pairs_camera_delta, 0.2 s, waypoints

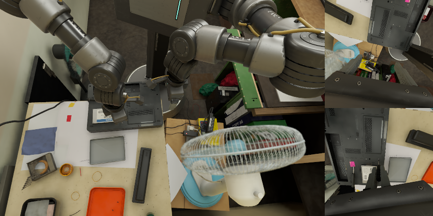R -171 31 695, -10 37 92, 38 87 -31, 10. L 29 -49 675, -11 37 92, -11 -93 36, 92. Base. Camera 1529, 10 -37 -92

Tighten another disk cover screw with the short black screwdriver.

R: position x=+0 y=+1 z=+3 rotation rx=+0.1 ry=-0.6 rz=-1.4 grip=-10 | L: position x=+0 y=+0 z=+0 rotation rx=-0.1 ry=+0.0 rz=+0.0 | base forward=+0 left=+0 turn_left=+0.0
